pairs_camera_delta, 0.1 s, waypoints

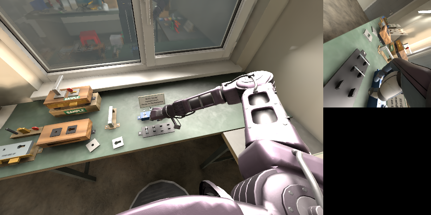R -35 70 667, -13 34 93, -99 -3 -12, 8, tips 13 24 105, 13 54 105, 6 36 62, -8 33 56, -18 33 50. Base. Head -14 52. Camera 1372, 0 -62 -79

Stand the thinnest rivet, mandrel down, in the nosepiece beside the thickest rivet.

position x=+0 y=+14 z=+7 rotation rx=+11.5 ry=-1.3 rz=-8.9 thumb thumb_x=+0 thumb_y=+0 thumb_z=+0 index index_x=+0 index_y=+0 index_z=+0 middle middle_x=+0 middle_y=+0 middle_z=-1 ring ring_x=+0 ring_y=+0 ring_z=+0 little little_x=+0 little_y=+1 little_z=-1 | base forward=+0 left=+0 turn_left=+0.0 | head pan=+0.1 tilt=+0.0
